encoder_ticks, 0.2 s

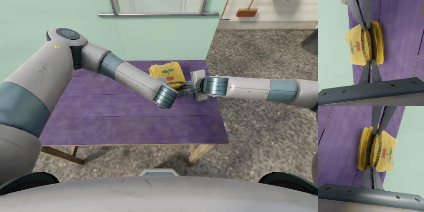R joints 64 47 -90 126 -157 64 -15, 613 -142 85, 65 27 -71, 70 17 70, 6. L joints 83 9 -114 118 32 -95 39, 580 -8 86, 70 6 -71, -70 -17 -70, 6. Torso joints 740. Base. Head 0 58. Camera 125 -2 651, 53 0 -85, 0 -100 0
2777,2587,1019,3477,262,2772,1880,6,2989,2155,750,3391,2417,964,2495,6,740,0,0,2048,2048,2707

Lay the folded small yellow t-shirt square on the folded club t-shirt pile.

2776,2590,1019,3481,261,2772,1881,14,2989,2153,751,3393,2418,960,2496,13,740,0,0,2048,2048,2707
